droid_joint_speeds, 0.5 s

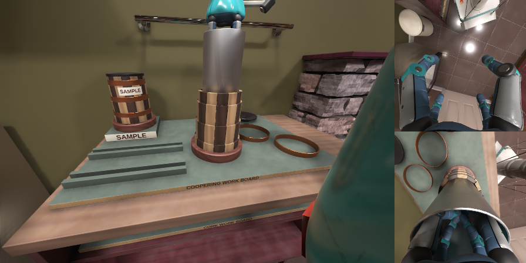R joints 94 97 -77 121 -69 90 142, 357 -379 269, 1 1 -100, 15 99 1, 0, tips 0 -6 119, 9 0 120, 0 4 119, -6 0 120. L joints 82 100 -58 130 -65 94 -101, 314 359 282, 1 -1 -100, -89 -46 0, 102, tips 0 58 123, 58 0 123, 0 -58 123, -58 0 123. Torso joints 450. Base. Head -46 26. Camera 140 -66 255, 62 -65 -43, -72 -69 0

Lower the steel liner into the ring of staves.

[-0.20, -0.03, -0.24, 0.13, -0.28, -0.37, 0.05, 0.44, 0.000, 0.000, 0.000, 0.000, 0.000, 0.000, 0.000, 0.000, 0.000, 0.000, 0.000, 0.000, 0.00, 0.00, 0.00, 0.00, 0.00, -0.01, 0.00, 0.19, 0.000, 0.000, 0.000, 0.000, 0.000, 0.000, 0.000, 0.000, 0.000, 0.000, 0.000, 0.000, 0.002, 0.000, 0.000, 0.000, 0.00, 0.00]
